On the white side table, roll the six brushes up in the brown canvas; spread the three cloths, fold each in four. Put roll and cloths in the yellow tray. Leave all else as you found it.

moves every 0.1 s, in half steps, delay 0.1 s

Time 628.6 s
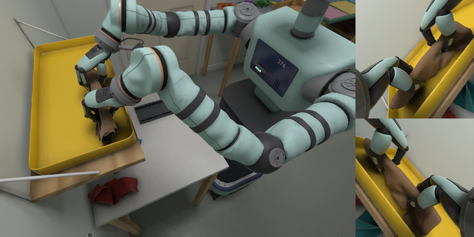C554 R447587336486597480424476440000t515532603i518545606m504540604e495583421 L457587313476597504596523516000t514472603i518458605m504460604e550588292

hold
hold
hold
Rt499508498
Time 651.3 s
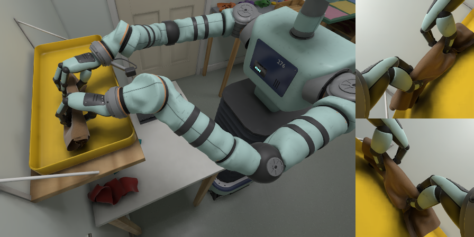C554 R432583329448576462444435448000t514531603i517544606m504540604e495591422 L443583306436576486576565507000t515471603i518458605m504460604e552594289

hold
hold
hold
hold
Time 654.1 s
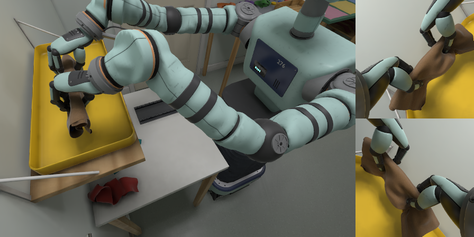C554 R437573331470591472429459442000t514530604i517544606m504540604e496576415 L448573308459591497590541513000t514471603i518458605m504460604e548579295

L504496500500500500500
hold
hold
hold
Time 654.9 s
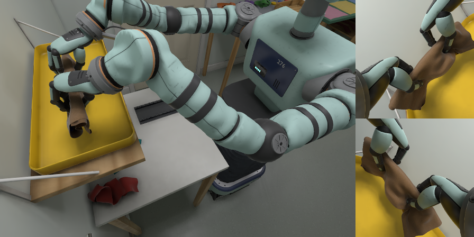C554 R437573331470591472429459442000t514530604i517544606m504540604e496576415 L448572308459591497590541513000t514471603i518458605m504460604e548579295

hold
hold
hold
hold
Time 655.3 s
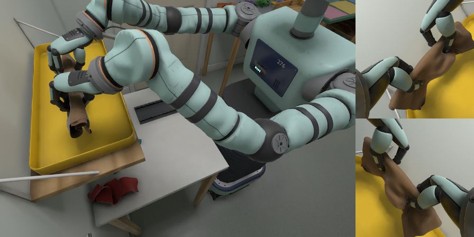C554 R437573331470591472429459442000t514530604i517544606m504540604e496576415 L448572308459591497590541513000t514471603i518458605m504460604e548579295

hold
hold
hold
hold
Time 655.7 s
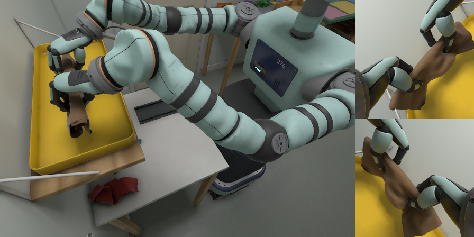C554 R437573331470591472429459442000t514530604i517544606m504540604e496576415 L448572308459591497590541513000t514471603i518458605m504460604e548579295

hold
hold
hold
hold
hold
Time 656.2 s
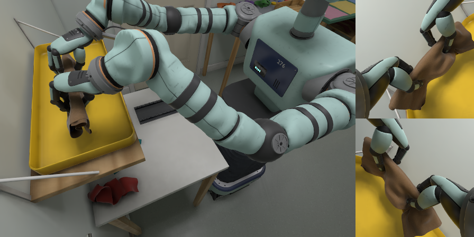C554 R437573331470591472429459442000t514530604i517544606m504540604e496576415 L448572308459591497590541513000t514471603i518458605m504460604e548579295

hold
hold
hold
hold
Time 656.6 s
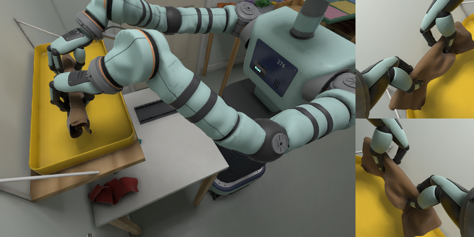C554 R437573331470591472429459442000t514530604i517544606m504540604e496576415 L448572308459591497590541513000t514471603i518458605m504460604e548579295

hold
hold
hold
hold
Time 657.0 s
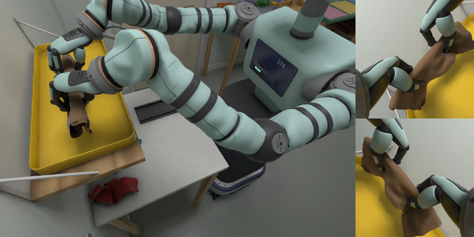C554 R437573331470591472429459442000t514530604i517544606m504540604e496576415 L448572308459591497590541513000t514471603i518458605m504460604e548579295

hold
hold
hold
hold
hold
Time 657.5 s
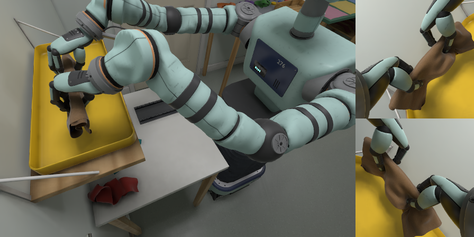C554 R437573331470591472429459442000t514530604i517544606m504540604e496576415 L448572308459591497590541513000t514471603i518458605m504460604e548579295

hold
hold
hold
hold
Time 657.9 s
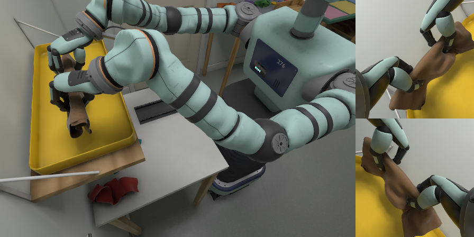C554 R437573331470591472429459442000t514530604i517544606m504540604e496576415 L448572308459591497590541513000t514471603i518458605m504460604e548579295

hold
hold
hold
hold
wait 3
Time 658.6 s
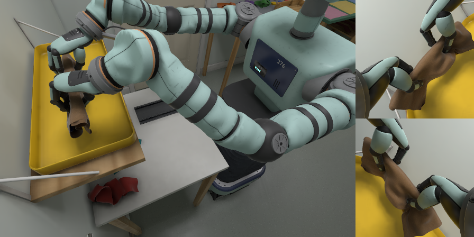C554 R437573331470591472429459442000t514530604i517544606m504540604e496576415 L448572308459591497590541513000t514471603i518458605m504460604e548579295

hold
hold
hold
hold
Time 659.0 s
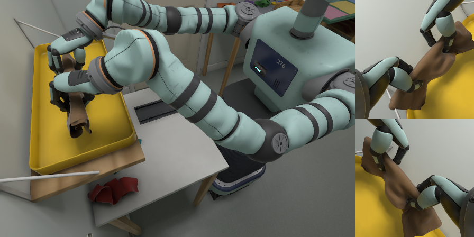C554 R437573331470591472429459442000t514530604i517544606m504540604e496576415 L448572308459591497590541513000t514471603i518458605m504460604e548579295

hold
hold
hold
hold
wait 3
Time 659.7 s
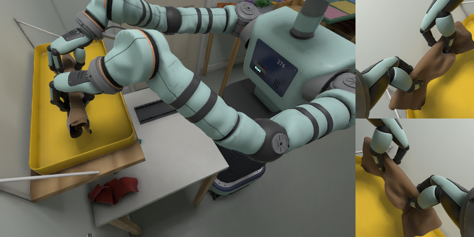C554 R437573331470591472429459442000t514530604i517544606m504540604e496576415 L448572308459591497590541513000t514471603i518458605m504460604e548579295

hold
hold
hold
hold
hold
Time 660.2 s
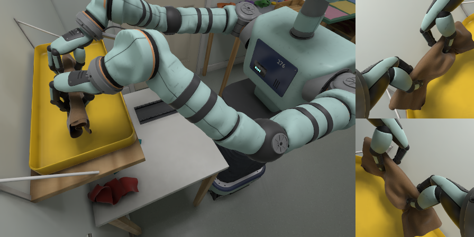C554 R437573331470591472429459442000t514530604i517544606m504540604e496576415 L448572308459591497590541513000t514471603i518458605m504460604e548579295

hold
hold
hold
hold
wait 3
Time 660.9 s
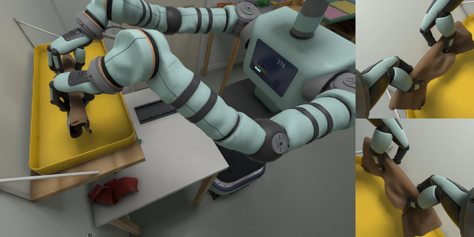C554 R437573331470591472429459442000t514530604i517544606m504540604e496576415 L448572308459591497590541513000t514471603i518458605m504460604e548579295

hold
hold
hold
hold
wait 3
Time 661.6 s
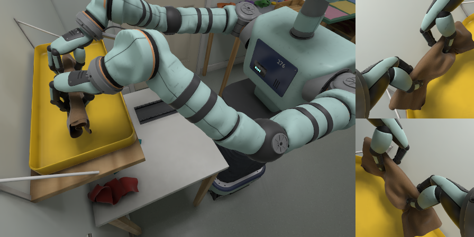C554 R437573331470591472429459442000t514530604i517544606m504540604e496576415 L448572308459591497590541513000t514471603i518458605m504460604e548579295

hold
hold
hold
hold
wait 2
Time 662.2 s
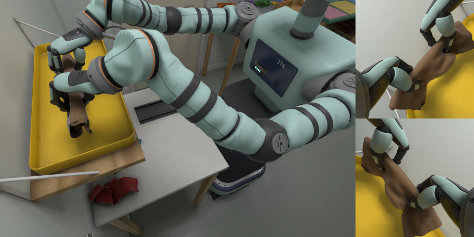C554 R437573331470591472429459442000t514530604i517544606m504540604e496576415 L448572308459591497590541513000t514471603i518458605m504460604e548579295

hold
hold
hold
hold
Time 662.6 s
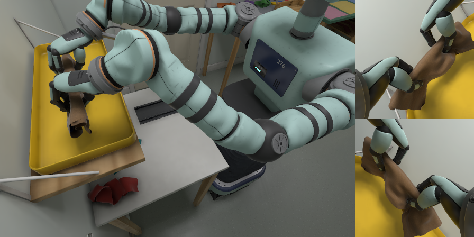C554 R437573331470591472429459442000t514530604i517544606m504540604e496576415 L448572308459591497590541513000t514471603i518458605m504460604e548579295

hold
hold
hold
hold
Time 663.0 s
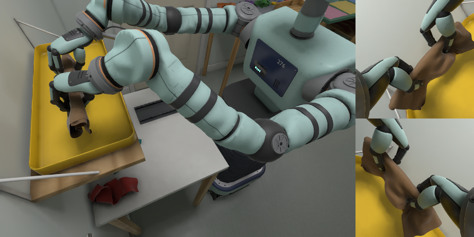C554 R437573331470591472429459442000t514530604i517544606m504540604e496576415 L448572308459591497590541513000t514471603i518458605m504460604e548579295

hold
hold
hold
hold
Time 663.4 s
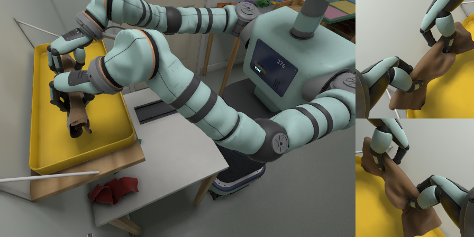C554 R437573331470591472429459442000t514530604i517544606m504540604e496576415 L448572308459591497590541513000t514471603i518458605m504460604e548579295

hold
hold
hold
hold
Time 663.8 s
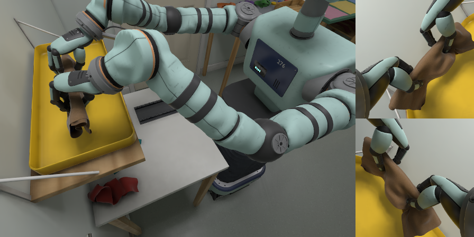C554 R437573331470591472429459442000t514530604i517544606m504540604e496576415 L448572308459591497590541513000t514471603i518458605m504460604e548579295

hold
hold
hold
hold
hold
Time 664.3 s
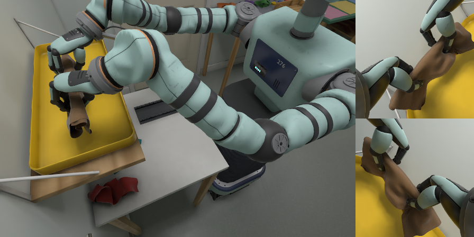C554 R437573331470591472429459442000t514530604i517544606m504540604e496576415 L448572308459591497590541513000t514471603i518458605m504460604e548579295

hold
hold
hold
hold
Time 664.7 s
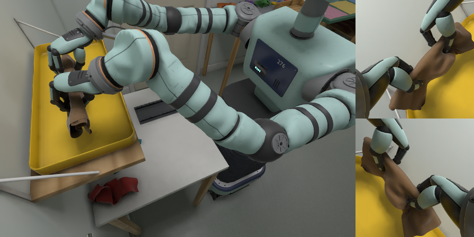C554 R437573331470591472429459442000t514530604i517544606m504540604e496576415 L448572308459591497590541513000t514471603i518458605m504460604e548579295

hold
hold
hold
hold
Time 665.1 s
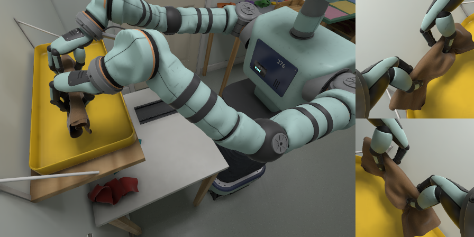C554 R437573331470591472429459442000t514530604i517544606m504540604e496576415 L448572308459591497590541513000t514471603i518458605m504460604e548579295

hold
hold
hold
R507488504 L507488504
R512480504 L512480504
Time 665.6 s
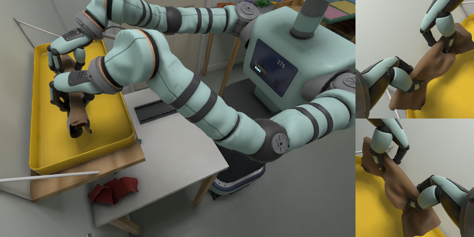C554 R437573331470591472429459442000t514530604i517544606m504540604e496576415 L448572308459591497590541513000t514471603i518458605m504460604e548579295

R517474506 L518476504
R523472507 L523474507
R527476509 L526476506
R530482508 L530482508500500500500
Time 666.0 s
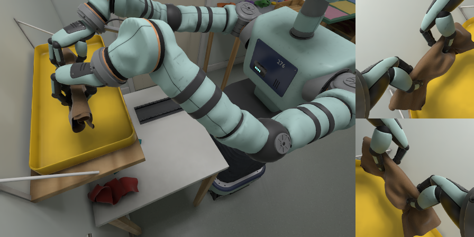C554 R440568332470591472429459442000t514530604i517544606m504540604e496574416 L450568309459591497590541513000t514471603i518458605m504460604e549577294

R533490510 L536490509
R541494512 L543496512
R553498515 L553498515
R563498518e495504529 L563498518
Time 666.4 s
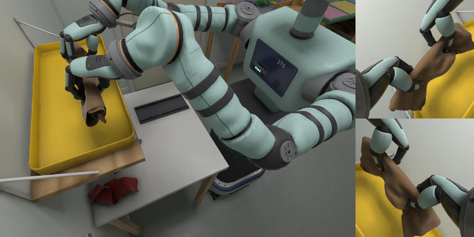C554 R447566334470591472429459442000t514530604i517544606m504540604e495575420 L457566311459591496590541514000t514471603i518458605m504460604e551580290

R569498519e496502531 L569498519
R572500520 L572498518
R571500520 L570500517
R567500518 L568500516
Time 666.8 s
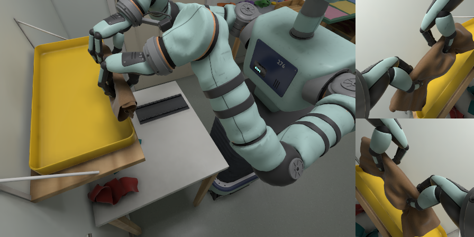C554 R461567338469591472430459442000t514530604i517544606m504540604e494576427 L472567315458591496590542514000t514471603i518458605m504460604e555584284

R562500515 L562500515
R553502511 L553502511
R543508508 L544510506
R538520505502498496500 L537520503502500496500
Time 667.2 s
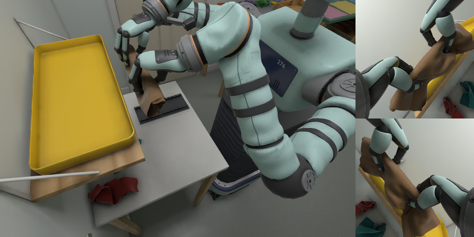C554 R474568341469591472429459442000t514530604i517544606m504540604e494575431 L485568318458591496590542513000t514471603i518458605m504460604e559586279

R532536503503498495500 L532534503503500495500
R530548499503500495500 L531548500502500492500
R527560500503500495500 L528560498502500492500
R527566500504498493500 L525566499504500493500
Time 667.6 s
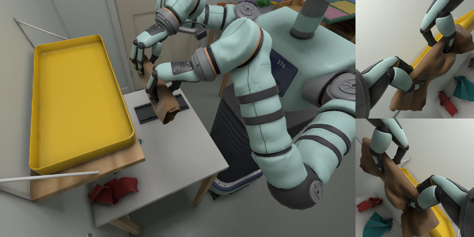C554 R481576341472592473428461442000t514530604i517544606m504540604e494577432 L492576319461592497591539514000t514471603i518458605m504460604e563590274

R526572502504498491500 L526572502504500491500
R525574504504500491500 L526574502504502491500
R525570504504500493500 L525570504504502493500
R526566506502500492500 L524566505502500492500
